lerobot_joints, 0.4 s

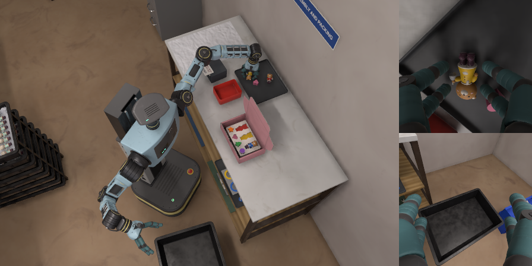R joints -29 25 79 141 88 -89 58, 317 -444 937, 84 13 -53, 27 -94 20, 112, tips 19 -66 131, 19 66 131, -19 66 131, -19 -66 131. L joints 43 104 -57 67 -76 86 -21, 274 698 823, -4 -3 -100, 97 24 -5, 42, tips 19 29 131, 19 -29 130, -19 -29 131, -19 29 131. Torso joints 543. Base. Camera 668 -530 2519, -25 38 -89, 87 49 -3
{"right_j1.pos": -28.8, "right_j2.pos": 24.6, "right_j3.pos": 79.4, "right_j4.pos": 141.4, "right_j5.pos": 88.2, "right_j6.pos": -88.7, "right_j7.pos": 58.1, "right_grip.pos": 100, "right_thumb_x.pos": 18.6, "right_thumb_y.pos": -65.8, "right_thumb_z.pos": 131.2, "right_index_x.pos": 18.6, "right_index_y.pos": 65.7, "right_index_z.pos": 131.2, "right_middle_x.pos": -18.6, "right_middle_y.pos": 65.7, "right_middle_z.pos": 131.2, "right_ring_x.pos": -18.6, "right_ring_y.pos": -65.7, "right_ring_z.pos": 131.2, "left_j1.pos": 43.3, "left_j2.pos": 104.1, "left_j3.pos": -56.6, "left_j4.pos": 66.6, "left_j5.pos": -75.6, "left_j6.pos": 85.8, "left_j7.pos": -21.1, "left_grip.pos": 38, "left_thumb_x.pos": 18.7, "left_thumb_y.pos": 29.2, "left_thumb_z.pos": 130.7, "left_index_x.pos": 18.6, "left_index_y.pos": -29.1, "left_index_z.pos": 130.4, "left_middle_x.pos": -18.6, "left_middle_y.pos": -28.9, "left_middle_z.pos": 131.0, "left_ring_x.pos": -18.6, "left_ring_y.pos": 29.3, "left_ring_z.pos": 130.9, "t1.pos": 543.3, "forward.pos": 0.0, "left.pos": 0.0, "turn_left.pos": 0.0}

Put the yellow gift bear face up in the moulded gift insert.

{"right_j1.pos": -28.8, "right_j2.pos": 24.6, "right_j3.pos": 79.4, "right_j4.pos": 141.4, "right_j5.pos": 88.2, "right_j6.pos": -88.7, "right_j7.pos": 58.1, "right_grip.pos": 100, "right_thumb_x.pos": 18.6, "right_thumb_y.pos": -65.8, "right_thumb_z.pos": 131.2, "right_index_x.pos": 18.6, "right_index_y.pos": 65.7, "right_index_z.pos": 131.2, "right_middle_x.pos": -18.6, "right_middle_y.pos": 65.7, "right_middle_z.pos": 131.2, "right_ring_x.pos": -18.6, "right_ring_y.pos": -65.7, "right_ring_z.pos": 131.2, "left_j1.pos": 43.2, "left_j2.pos": 103.9, "left_j3.pos": -56.3, "left_j4.pos": 66.5, "left_j5.pos": -75.8, "left_j6.pos": 86.1, "left_j7.pos": -21.0, "left_grip.pos": 32, "left_thumb_x.pos": 18.7, "left_thumb_y.pos": 24.2, "left_thumb_z.pos": 130.7, "left_index_x.pos": 18.6, "left_index_y.pos": -24.1, "left_index_z.pos": 130.4, "left_middle_x.pos": -18.6, "left_middle_y.pos": -22.9, "left_middle_z.pos": 131.0, "left_ring_x.pos": -18.6, "left_ring_y.pos": 23.3, "left_ring_z.pos": 130.9, "t1.pos": 543.3, "forward.pos": 0.1, "left.pos": -0.2, "turn_left.pos": 0.0}
